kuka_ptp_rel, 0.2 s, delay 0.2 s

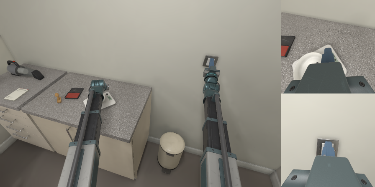R joints 14 121 129 2 14 -2, 907 -381 320, 94 -24 24, -25 -97 0, 0. L joints 10 127 108 0 -42 0, 850 313 104, 73 13 -67, 17 -98 -1, 0. Torso joints 573. Camera 48 6 737, 77 5 -64, 7 -100 0

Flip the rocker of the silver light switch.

R: PTP_REL {A1 -0.03, A2 2.3, A3 2.2, A4 0.15, A5 -0.15, A6 -0.15}
L: GRIP(0.1)
